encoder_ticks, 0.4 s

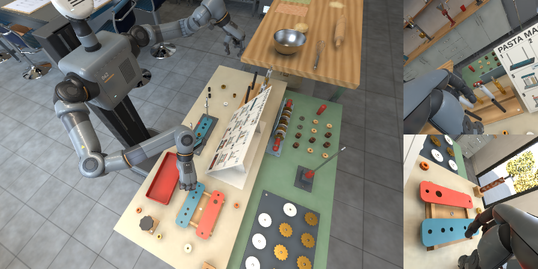R joints 49 46 -51 97 29 -113 84, 601 -264 99, -24 -21 -95, 69 -72 -1, 18, tips 17 22 124, 26 70 125, 6 44 75, -13 41 67. L joints 38 71 -7 118 60 -101 51, 561 338 327, 0 -1 -100, -97 -26 0, 19, tips 17 -21 123, 26 -71 125, 6 -44 75, -13 -40 67. Torso joints 610. Base. Camera 799 -430 857, -27 46 -85, 89 44 -5
2603,2568,1469,3155,2382,759,2999,18,17,22,124,26,70,125,6,44,75,-13,41,67,2484,2851,1964,3396,2732,900,2627,19,17,-21,123,26,-71,125,6,-44,75,-13,-40,67,610,0,0,2048

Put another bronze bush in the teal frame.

2547,2655,1504,3109,2388,821,2972,18,17,22,124,25,70,125,6,44,74,-13,41,66,2488,2851,1963,3395,2733,898,2627,19,17,-21,123,26,-71,125,6,-44,75,-13,-40,66,609,0,0,2048
